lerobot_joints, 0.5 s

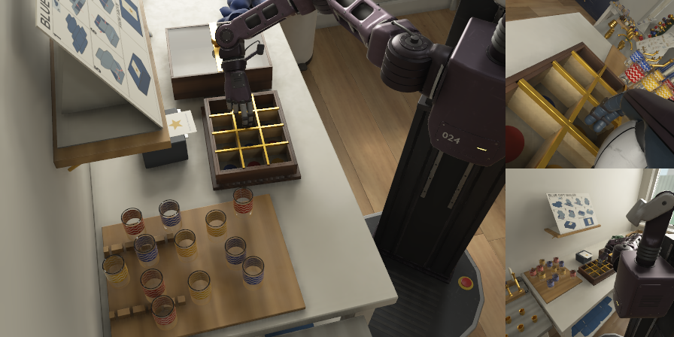R joints 93 131 -121 80 138 -70 -111, 87 -530 46, 6 5 -100, 76 65 8, 61, tips 13 2 105, 19 76 106, 5 76 105, -8 34 56, -18 33 50. Torso joints 632. Base. Camera 956 -32 1102, -54 -29 -79, -48 88 0
{"j1.pos": 93.0, "j2.pos": 130.5, "j3.pos": -120.7, "j4.pos": 79.8, "j5.pos": 138.2, "j6.pos": -70.2, "j7.pos": -110.9, "grip.pos": 76, "thumb_x.pos": 13.0, "thumb_y.pos": 2.2, "thumb_z.pos": 104.7, "index_x.pos": 19.5, "index_y.pos": 76.2, "index_z.pos": 105.5, "middle_x.pos": 5.2, "middle_y.pos": 76.2, "middle_z.pos": 105.5, "ring_x.pos": -8.2, "ring_y.pos": 33.6, "ring_z.pos": 55.5, "little_x.pos": -18.0, "little_y.pos": 32.7, "little_z.pos": 50.3, "t1.pos": 632.0, "forward.pos": 0.0, "left.pos": 0.0, "turn_left.pos": 0.0}

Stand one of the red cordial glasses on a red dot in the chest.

{"j1.pos": 82.1, "j2.pos": 134.2, "j3.pos": -105.5, "j4.pos": 86.1, "j5.pos": 140.8, "j6.pos": -75.2, "j7.pos": -104.7, "grip.pos": 77, "thumb_x.pos": 13.1, "thumb_y.pos": 2.3, "thumb_z.pos": 104.7, "index_x.pos": 19.0, "index_y.pos": 76.3, "index_z.pos": 105.3, "middle_x.pos": 4.5, "middle_y.pos": 76.5, "middle_z.pos": 105.4, "ring_x.pos": -8.6, "ring_y.pos": 33.6, "ring_z.pos": 55.4, "little_x.pos": -17.8, "little_y.pos": 32.7, "little_z.pos": 50.4, "t1.pos": 631.4, "forward.pos": 0.2, "left.pos": -0.1, "turn_left.pos": 0.0}
